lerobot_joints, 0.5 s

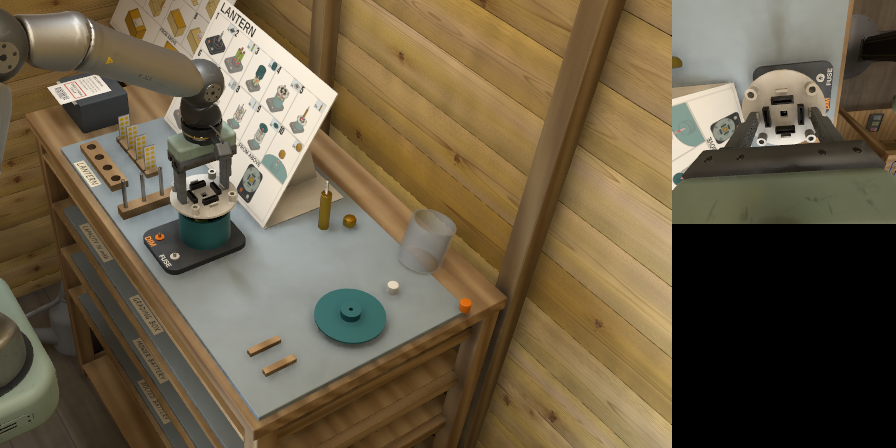R joints -23 15 -16 109 5 57 94, 486 69 134, 0 0 -100, -100 0 0, 75. Torso joints 516. Camera -62 -975 1100, 48 58 -66, 81 -58 8
{"j1.pos": -22.9, "j2.pos": 14.8, "j3.pos": -16.4, "j4.pos": 109.3, "j5.pos": 5.1, "j6.pos": 56.6, "j7.pos": 94.3, "grip.pos": 68, "t1.pos": 515.6}

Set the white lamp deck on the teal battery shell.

{"j1.pos": -22.9, "j2.pos": 15.6, "j3.pos": -16.3, "j4.pos": 110.2, "j5.pos": 5.4, "j6.pos": 55.0, "j7.pos": 94.2, "grip.pos": 64, "t1.pos": 515.6}
